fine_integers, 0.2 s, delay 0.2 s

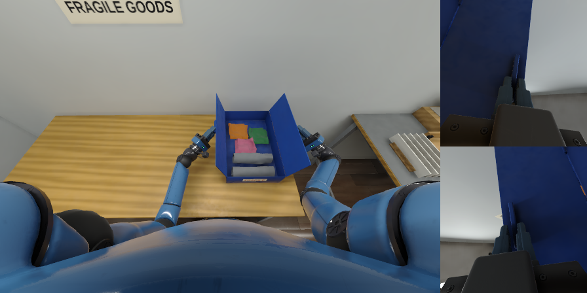R 588 -411 221, 71 67 24, -1 35 -94, 14. L 585 32 222, 71 -66 25, -1 34 94, 9. Base. Head 0 58. Camera 99 0 830, 53 0 -85, 0 -100 0
58815,-41067,22132,-11551,6905,-4649,1391,58479,3247,22153,11501,6799,4837,932,0,0,0,-13,10110

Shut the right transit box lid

58737,-41026,22045,-11566,6879,-4675,507,58490,3272,22189,11523,6808,4831,632,-1,-12,-1,-10,10110
